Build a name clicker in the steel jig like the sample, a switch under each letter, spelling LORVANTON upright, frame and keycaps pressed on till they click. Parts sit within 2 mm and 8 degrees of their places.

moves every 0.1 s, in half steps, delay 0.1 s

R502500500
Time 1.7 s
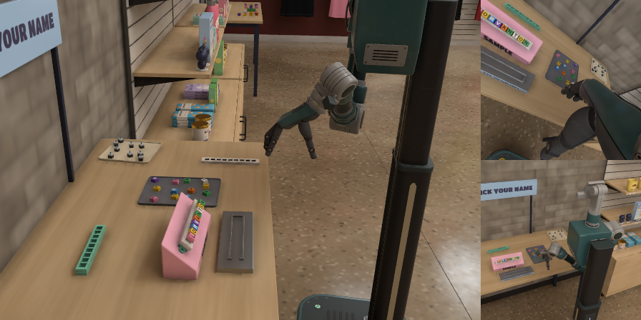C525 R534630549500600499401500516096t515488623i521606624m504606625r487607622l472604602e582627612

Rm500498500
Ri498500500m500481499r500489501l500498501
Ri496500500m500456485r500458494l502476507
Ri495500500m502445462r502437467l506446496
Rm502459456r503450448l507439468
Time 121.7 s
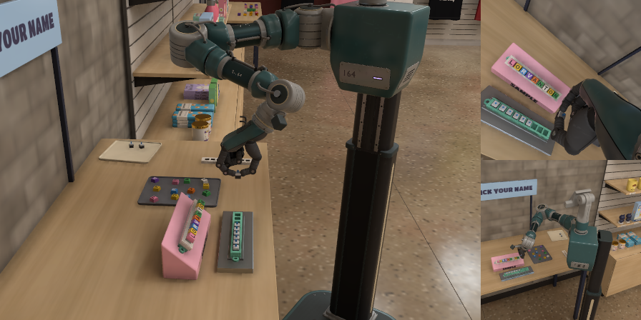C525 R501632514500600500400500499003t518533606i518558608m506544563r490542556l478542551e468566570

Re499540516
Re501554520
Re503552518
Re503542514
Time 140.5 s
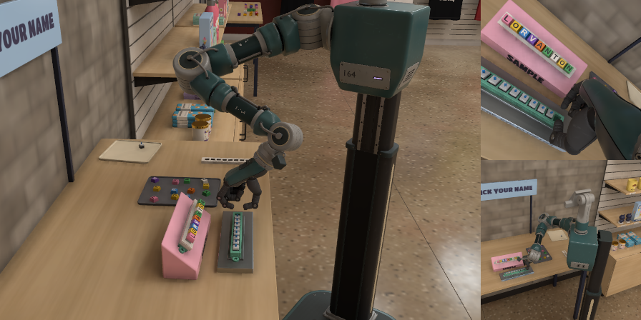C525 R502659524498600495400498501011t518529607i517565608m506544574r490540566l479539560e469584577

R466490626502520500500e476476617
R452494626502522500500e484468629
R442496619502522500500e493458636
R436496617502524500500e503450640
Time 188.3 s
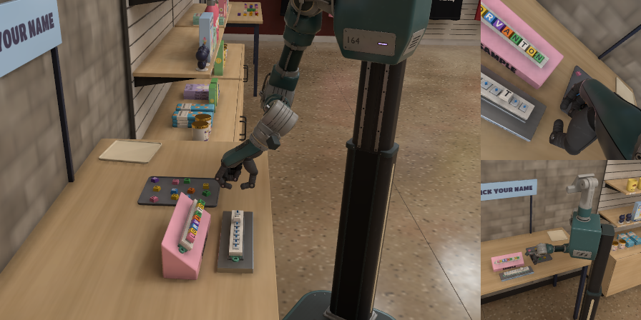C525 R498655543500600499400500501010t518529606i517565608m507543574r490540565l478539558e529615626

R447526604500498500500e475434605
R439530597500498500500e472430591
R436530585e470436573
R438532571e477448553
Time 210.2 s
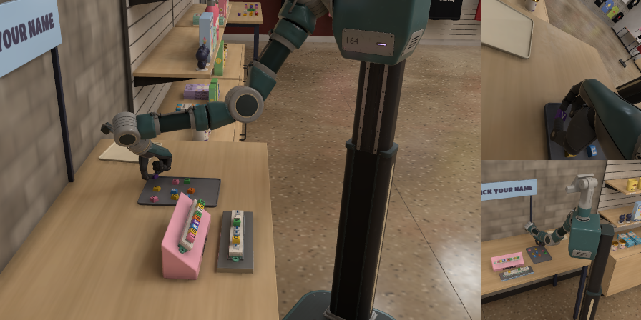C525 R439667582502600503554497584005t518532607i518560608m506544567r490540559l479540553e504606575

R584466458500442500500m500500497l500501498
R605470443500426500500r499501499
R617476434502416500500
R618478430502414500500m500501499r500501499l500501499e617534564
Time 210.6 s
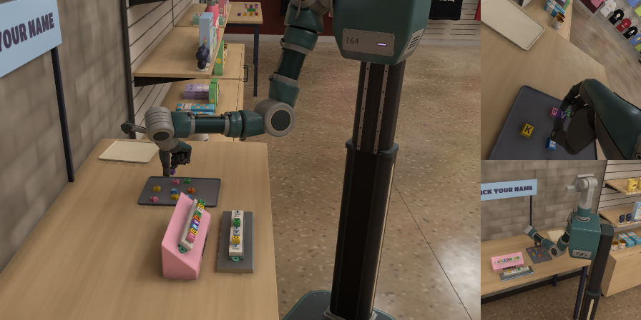C525 R455660574500600503516497599005t519532607i518560608m506544564r490542557l478541551e525616577

R616484428502414500500e590524583
R612486423500414498500e566516589
R610490417500414498500e552508575
R606492413500414498500e543502562
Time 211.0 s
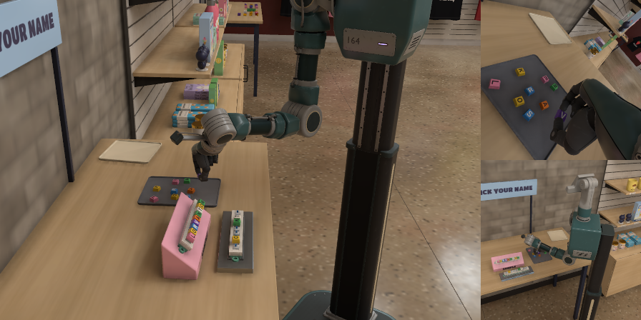C525 R477657559498600503459496591006t519532607i518560608m506545563r490542556l478541551e545622592

R601494407500414498500e521500553
R595496403500416500500e502498540
R583498396500418500500e491500520
R572502387498422498500e486500495
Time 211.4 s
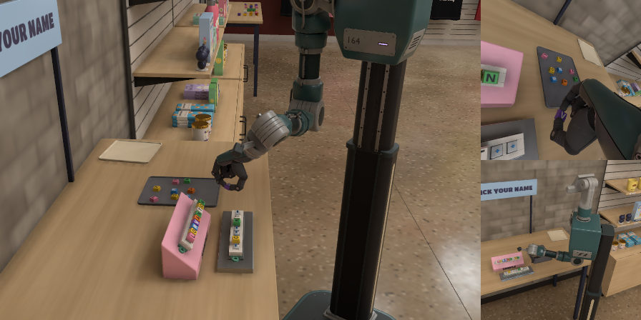C525 R496655541496600503416496554006t519532607i518560608m506545563r490542556l478541551e550622602

R552506376498430498500e475502471
R530512373498440500500e466500450
R504516380500454500500
R485516393500470500500
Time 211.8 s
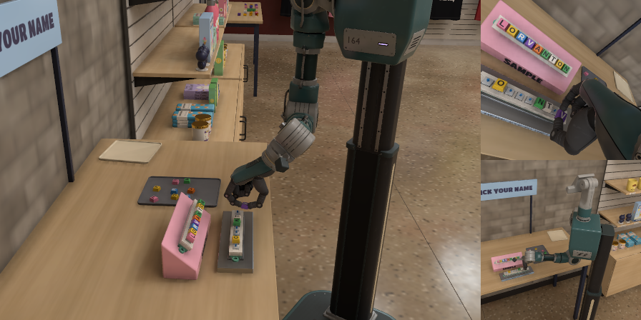C525 R505657517496600501401496512006t519532607i518560608m506545563r490542556l478541551e546622597

R476514417498484500500
R477510443498492500500e464490456
R485506471e469494478
hold
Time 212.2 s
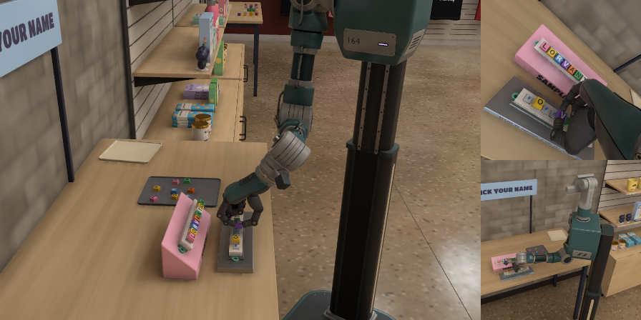C525 R501659501497600501400497501006t519532607i518560608m506545563r490542556l478541551e540621585

R500500500t501523484i505478486r499501500
hold
hold
R502502498e492498500
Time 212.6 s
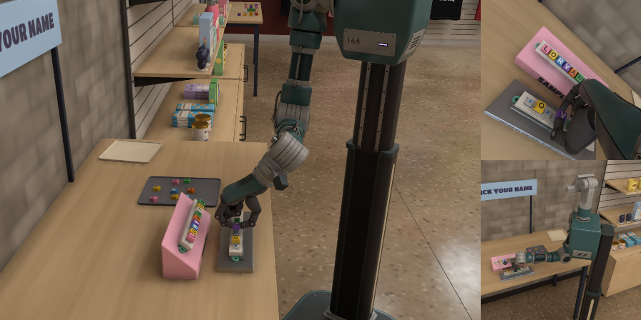C525 R500659501497600500400497501005t519532607i518560609m506545563r490543556l478542551e537621584

R502504498e484496501
R502506500i505478484e480496501
R502508502e482498503
R502508500e488500501
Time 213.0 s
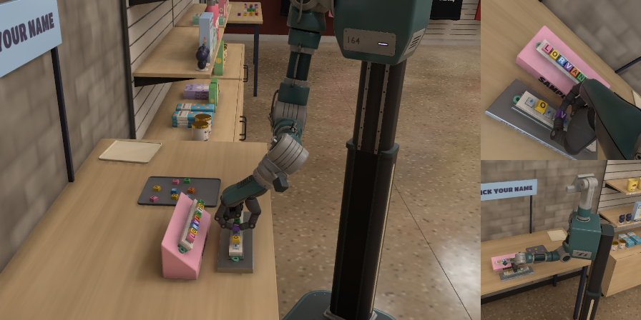C525 R500661501497600500400497501005t519533607i518560609m506545563r490543556l478542551e535620584

R502510500
R502510500
R502512502
R502512502
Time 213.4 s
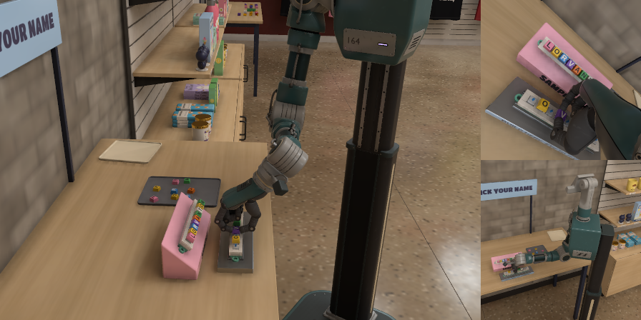C525 R500662501497600500400497501005t519533607i518560609m506545563r490543556l478542551e534620584

R502518502e488498503
hold
Rt502522486i505477484
hold
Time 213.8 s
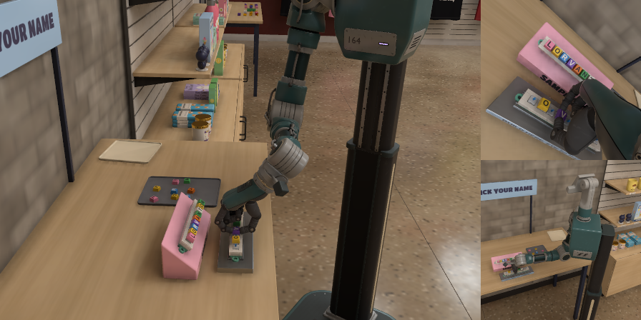C525 R500663501496600499400496501005t519533606i518561609m506545563r490543556l478542551e532620584

hold
R500510502t501512494i503487493
R500506502t500501500i500499500
R500502502t499499500i499501500
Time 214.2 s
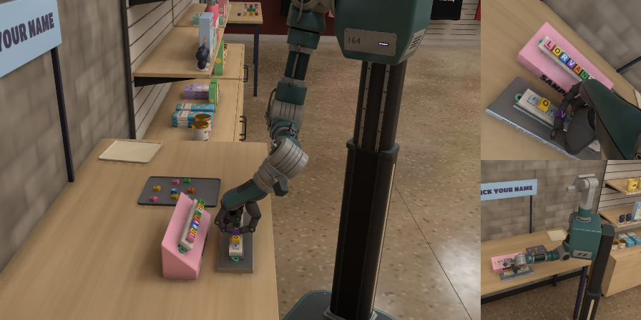C525 R500663501496600500400496501005t519532606i520560609m506545563r490543556l478542551e532620584

R502500502t500498500i499502500
R502496502t500497500i499503500
R504492502t500497500i500503500
R504480500t500497500i500503500
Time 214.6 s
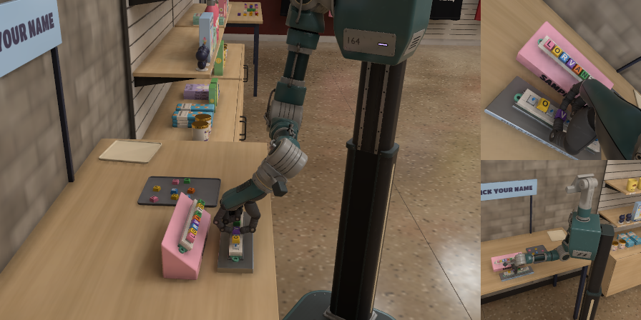C525 R500663501497600500400497501009t519530607i518563609m506545563r490543556l478542551e532620585

R504470504500502500500t499499500m500499504r500498503l500499503
R507466528500514500500t499501500i499501499m500500506r500499503
R511472561500530498500t499501500m500500506r500498507l501498506
R509482599500552498500m500500506l501499503
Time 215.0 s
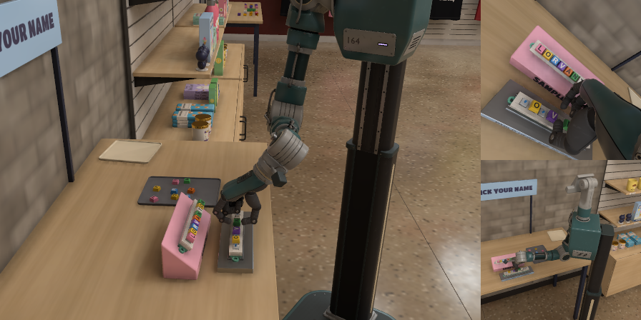C525 R500657504497600500400497507011t518528607i518565608m506544568r490542559l478540553e533620585

R504492622500570498500m500499505r500500504e540510546
R489498632500582498500r500500502l500500502e538508542
R474502625500588500500m500500502r500500502e547504522
R457506610498590500500e569502487
